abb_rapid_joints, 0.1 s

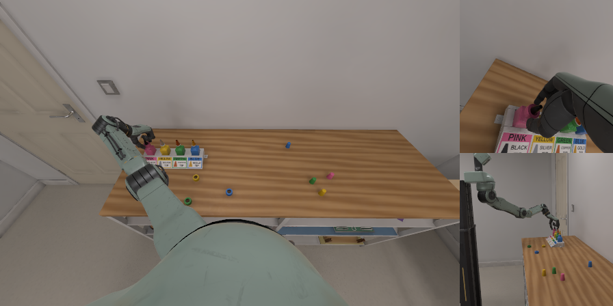R joints -50 60 41 -33 -84 64, 667 528 122, 1 1 -100, 96 -28 0, 21, tips 19 28 148, 21 84 150, 8 54 84, -13 51 75. Torso joints 663. Base. Head 5 50. Camera 107 7 758, 64 5 -77, 8 -100 0
MoveAbsJ [-49.5,59.6,41.1,-33.5,-84.1,64.4], vmax, fine, tool0;
g_MoveTo 21.3;
Set_thumb [19.1,28.3,148.1];
Set_index [20.7,83.5,149.7];
Set_middle [8.0,53.7,83.9];
Set_ring [-13.4,50.8,74.6];
Set_torso [662.8];
Set_base [0.0,0.0,0.0];
Set_head [4.6,50.4];

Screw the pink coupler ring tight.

MoveAbsJ [-49.5,59.6,41.0,-33.4,-84.1,64.5], vmax, fine, tool0;
g_MoveTo 20.2;
Set_thumb [7.0,29.9,148.2];
Set_index [32.4,81.8,149.8];
Set_middle [7.9,53.7,83.5];
Set_ring [-13.3,50.8,73.9];
Set_base [0.1,0.0,0.0];
Set_head [4.7,50.4];
